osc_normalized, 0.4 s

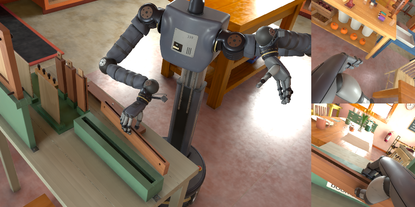R 516 -16 142, 37 15 -92, 91 -26 33, 20, tips 16 30 125, 20 65 125, 4 64 125, -12 62 122, -28 62 109. L 374 471 515, 84 5 -54, 25 -92 31, 96, tips 15 12 123, 21 -106 124, 4 -106 125, -13 -107 122, -28 -104 102. Base. Camera 1399 510 1194, -69 -33 -65, -51 86 10

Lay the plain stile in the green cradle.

[0.331, -0.134, 0.170, -0.013, -0.206, 0.009, 0.89, -0.012, 0.004, 0.001, 0.000, 0.000, 0.000, 0.000, 0.000, 0.000, 0.000, 0.000, 0.000, 0.006, -0.008, 0.001, 0.000, 0.000, 0.000, 0.000, 0.000, 0.000, -1.00, 0.000, 0.000, 0.000, 0.000, 0.000, 0.000, 0.000, 0.000, 0.000, 0.000, 0.000, 0.000, 0.000, 0.000, 0.000, 0.000, 0.000, 0.000]
